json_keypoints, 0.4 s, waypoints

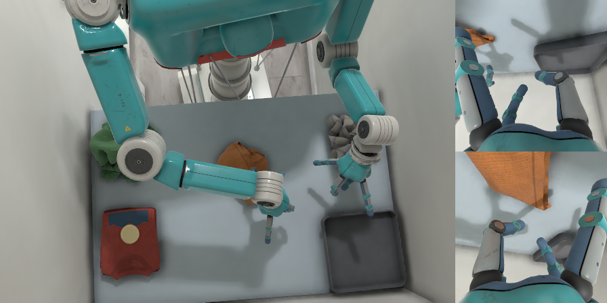R 506 16 885, 26 15 -95, 40 88 25, 32, tips 0 -23 123, 96 0 108, 0 23 123, -97 0 108. L 494 188 947, 55 -31 -77, -20 85 -48, 22, tips 0 17 123, 96 0 109, 0 -18 123, -96 0 109. Base. Camera 456 -111 1932, -13 3 -99, 22 98 0
{"right": {"points": [474.9, -2.5, 999.1, 495.0, -7.1, 878.1, 516.0, 38.9, 891.1], "thumb": [0.0, -22.5, 122.7], "index": [96.5, 0.0, 108.2], "middle": [0.0, 23.0, 123.0], "ring": [-96.5, 0.0, 108.3]}, "left": {"points": [428.0, 224.8, 1039.8, 490.1, 205.6, 936.8, 498.6, 169.8, 957.1], "thumb": [0.0, 17.5, 123.0], "index": [96.1, 0.0, 108.6], "middle": [0.0, -17.9, 123.1], "ring": [-96.0, 0.0, 108.8]}, "base": [0.0, 0.0, 0.000]}

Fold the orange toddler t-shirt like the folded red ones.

{"right": {"points": [476.2, 6.5, 995.1, 489.8, -5.9, 873.7, 490.4, 46.2, 879.7], "thumb": [0.0, -23.3, 122.8], "index": [96.4, 0.0, 108.3], "middle": [0.0, 23.2, 123.0], "ring": [-95.6, 0.0, 108.6]}, "left": {"points": [428.0, 224.6, 1039.9, 490.0, 205.5, 936.8, 498.5, 169.7, 957.1], "index": [95.3, 0.0, 109.4], "middle": [0.0, -18.0, 122.7], "ring": [-96.4, 0.0, 108.8]}}
